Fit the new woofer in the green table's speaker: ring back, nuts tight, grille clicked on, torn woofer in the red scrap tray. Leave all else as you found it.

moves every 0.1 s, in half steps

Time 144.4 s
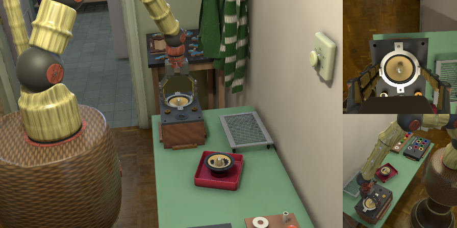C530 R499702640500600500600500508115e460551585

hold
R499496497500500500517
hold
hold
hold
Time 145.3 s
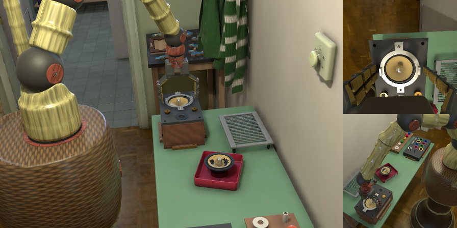C530 R499702640500600500600500508132e460551585

R498492499500494500500
R498482499500478500500
R499466497501464498500
R499448494501460498500
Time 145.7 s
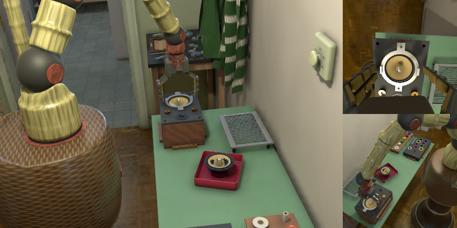C530 R499699640500600500598500521132e459549584

R504444486500460500460
R516456472500460500460
R531474453499458502460
R545488434500460500500
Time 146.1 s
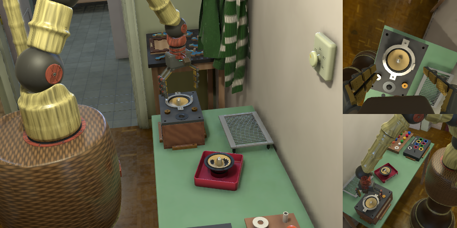C530 R502691635500600500588500548131e459543579

R550496425500460500500
R546498427498460499460
R536494442498464499460
R522496460498472499460
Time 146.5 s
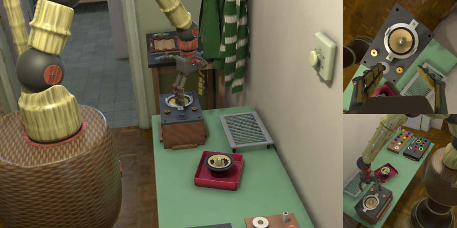C530 R512690622500600500572500570101e464541572

R511496476500484500460
R505498489500492500460
R501496496500498500460
hold
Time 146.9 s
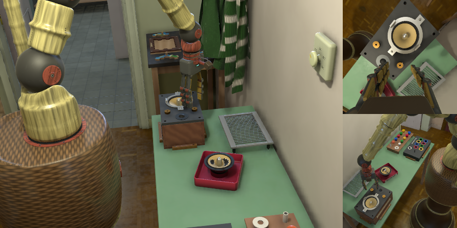C530 R514691619500600500566500575064e466541570

hold
hold
hold
R499504497500484500492
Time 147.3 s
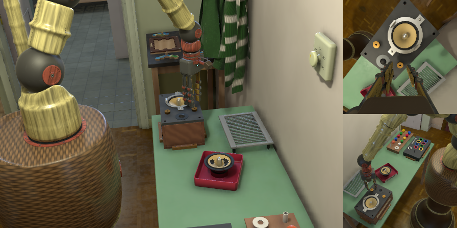C530 R514690619500600500566500575042e466541570

R499514497498468499500
R499526497500460500500
R499532497501460498500
R499528497501468498500
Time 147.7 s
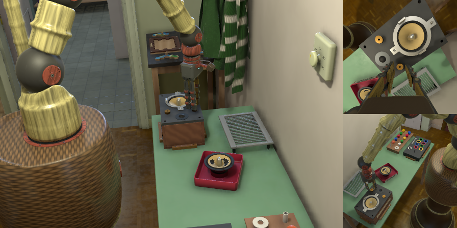C530 R514695619500600500546500589034e467544572

R499520497501478498500
R499508497500490500500
hold
hold
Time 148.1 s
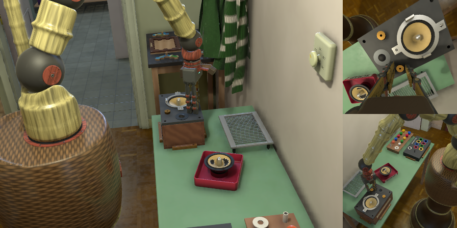C530 R514699619500600500537500593034e468546573

R498494499500500500483
R498496499
hold
hold
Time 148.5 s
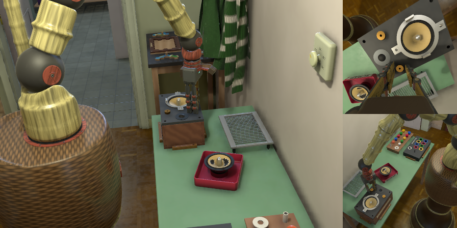C530 R514699619500600499537501593033e468546573

hold
hold
hold
hold
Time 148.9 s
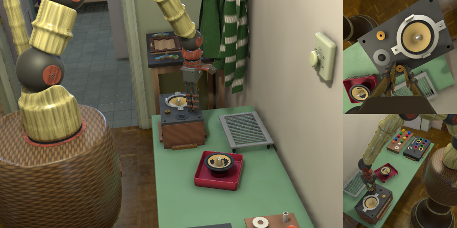C530 R514699619500600499537501593022e468546573

hold
hold
R498486496501484498500
R497476498501468498500
R494462498500458500500
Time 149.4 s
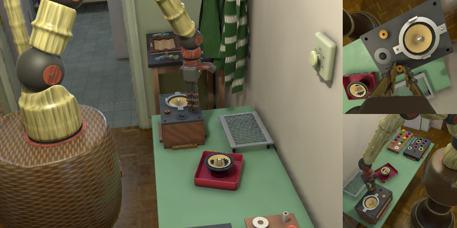C530 R514697619501600500527500596021e467545572

R486460500499458502500
R469468506500460500500
R449484512500460500500
R439496512500458500500
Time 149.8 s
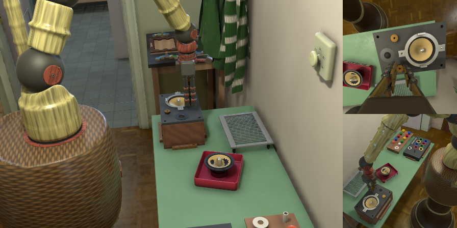C530 R509692620501600500499500600021e463540572

R443500513500460500500
R461504508501468503500
R476508503501472503500
R491506499501446503500
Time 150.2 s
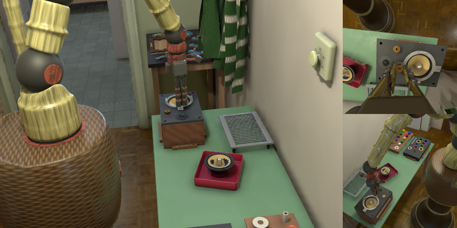C530 R500693623500600500475500597021e459539574

R497500498500418500500
R498496499501434498500
R497494498501470498500
R497496498
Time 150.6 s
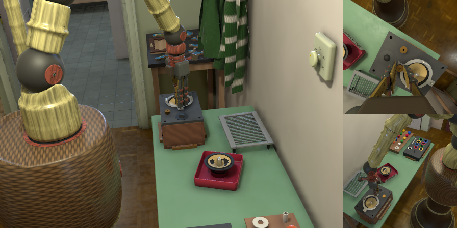C530 R500693623501600500439500580021e459540574

hold
hold
hold
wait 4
R499498497
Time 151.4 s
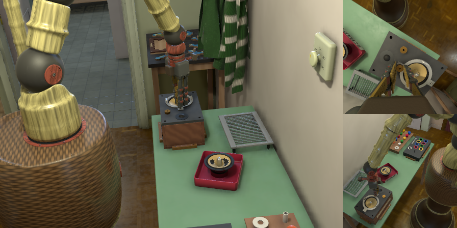C530 R500693623501600500439500580021e459540574

R499500497
R499502497
R499502497
R498504496
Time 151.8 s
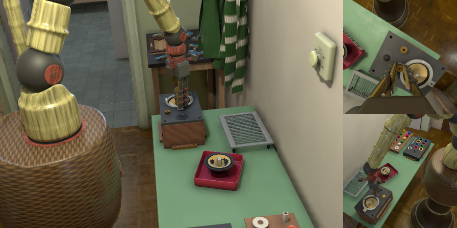C530 R500694623501600500439500580021e459540574

R498504496
R498504496
R499502497
hold
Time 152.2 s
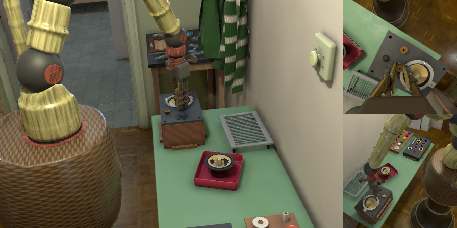C530 R500696623501600500439500579021e460541575

R499498497
hold
hold
R499498497500546500500
R499498497500592500500
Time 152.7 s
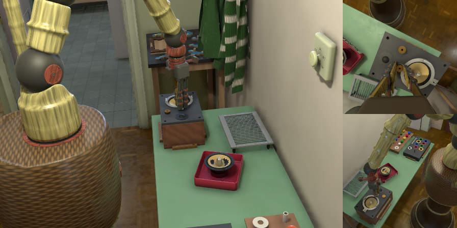C530 R500696623500600500455500589021e460541575

R499498497500620500500
R499498497500622500500
R498498496500622500500
R499498497500620500500
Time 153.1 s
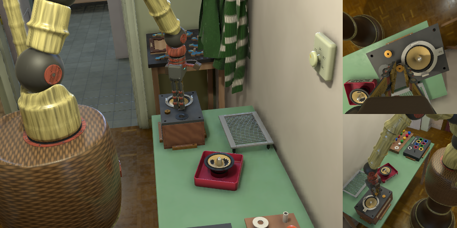C530 R500696623500600500536500593021e460541575

R499498497500620500500
R498498499500622500500
R498498499500622500500
R498498499500622500500
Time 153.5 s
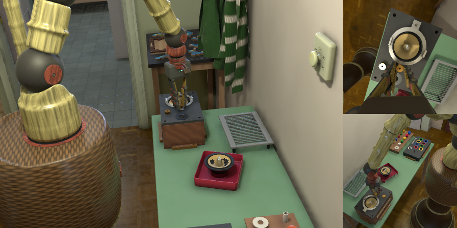C530 R500696623500600500593500536021e460541575

R498498499500620500500
R498498499501620498500
R498498499501620498500
R498498499501622498500
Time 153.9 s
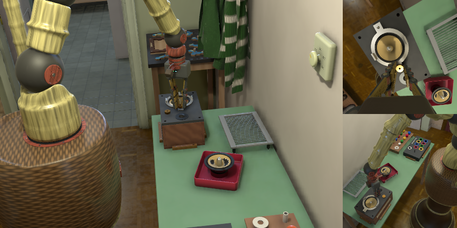C530 R500696623500600500590500456021e460541575

R498498499500622500500
R498498499500622500500
R499498497501620498500
R499498497501620498500
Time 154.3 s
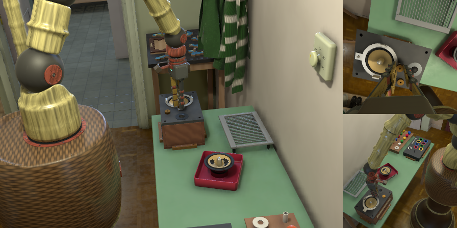C530 R500696623500600500527500404021e460542575

R499498497501622498500
R499498497500622500500
R499498497500622500500
R499496497500620500500
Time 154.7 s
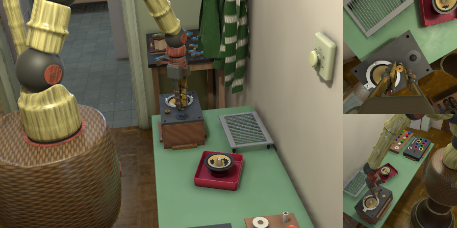C530 R500696623500600500447500415021e460542575

R499496497501622498500
R499494497501622498500
R499494497500622500500
R499494497498620499500
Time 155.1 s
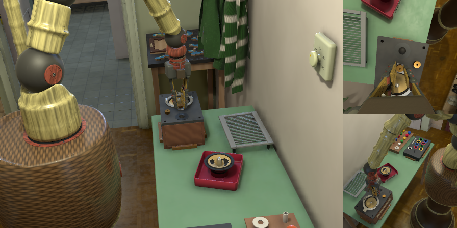C530 R500696623500600500401500483021e460541574

R499492497498620499500
R499492497500614500500
R499492497501576498500
hold
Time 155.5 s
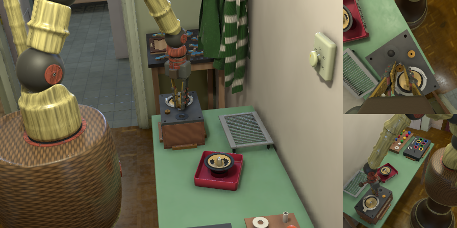C530 R500696623500600500411500545021e460541574

hold
hold
R499492497500500500510
R499494497
hold
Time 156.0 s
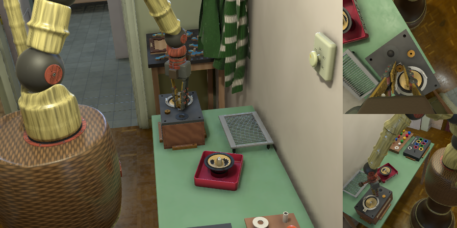C530 R500696623500600500411500546021e460541574

R499496497498492499500
R499496497498454499500
R497498498500410500500
R497498498500384500500
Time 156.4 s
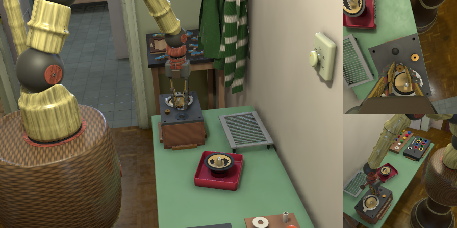C530 R500696623500600500400500507031e460542575

R497498498500380500500
R498496499500380500500
R499496497500378500500
R499496497500378500500
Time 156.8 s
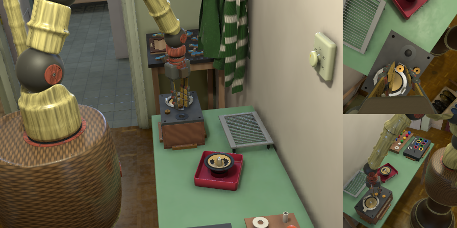C530 R500696623501600500427500431031e460542575

R498496496500380500500
R497496498500380500500
R497496498499380502500
R499496497499378502500
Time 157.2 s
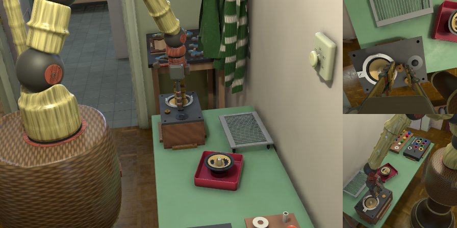C530 R500696623500600500502499400031e460541575

R499496497500378500500
R499496497502380501500
R497496498500380500500
R499496497500380500500
